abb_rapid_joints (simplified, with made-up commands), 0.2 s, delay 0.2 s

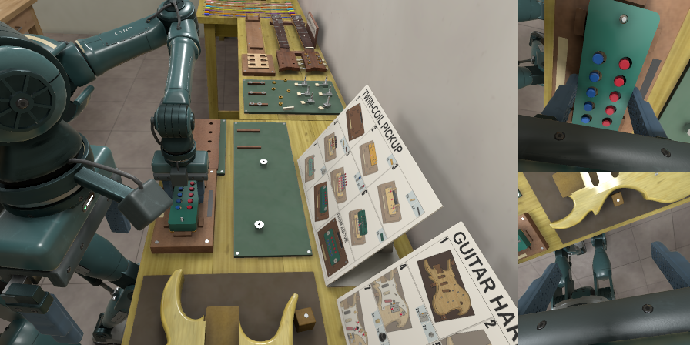R joints 146 48 -112 105 -50 102 -126, 364 -220 1163, 0 0 -100, 0 -100 0, 110. L joints 108 39 -112 126 -84 74 0, 347 126 901, 0 0 -100, 99 12 0, 58. Torso joints 344. Base. Camera 525 -386 1471, -2 73 -68, 100 7 5
T_ROB_R: MoveAbsJ [145.5,48.0,-111.7,105.1,-50.2,101.8,-125.8], v10, fine, tool0;
T_ROB_R: g_MoveTo 110.0;
T_ROB_L: MoveAbsJ [108.0,39.0,-111.6,125.6,-84.4,74.0,0.1], v10, fine, tool0;
T_ROB_L: g_MoveTo 57.7;
Set_torso [344.0];
Set_base [0.0,0.0,0.0];

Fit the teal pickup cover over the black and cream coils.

T_ROB_R: MoveAbsJ [145.6,48.0,-111.7,105.0,-50.2,101.8,-125.8], v10, fine, tool0;
T_ROB_L: MoveAbsJ [107.8,39.0,-111.7,125.7,-84.7,73.8,0.1], v20, fine, tool0;
T_ROB_L: g_MoveTo 72.7;
Set_base [0.0,0.1,0.0];
